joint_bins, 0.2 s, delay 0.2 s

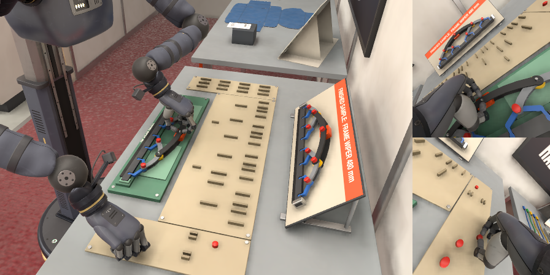R joints 39 69 -73 92 39 -29 47, 510 -412 -1, 0 -1 -100, 100 4 0, 2, tips 18 34 105, 19 58 107, 7 44 71, -9 40 63, -21 39 57. L joints 49 18 -96 109 10 -97 104, 410 6 23, 2 1 -100, -98 -20 -2, 6, tips 18 -31 107, 18 -60 108, 7 -44 66, -10 -41 59, -21 -40 54. Torso joints 766. Camera 865 -791 658, -34 74 -58, 90 43 2

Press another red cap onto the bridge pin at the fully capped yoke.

130 131 129 134 130 124 128 0 128 128 128 128 128 128 128 128 127 128 128 126 128 129 127 128 128 128 128 128 128 128 12 128 130 130 127 125 130 128 128 128 128 128 128 128 128 128 128
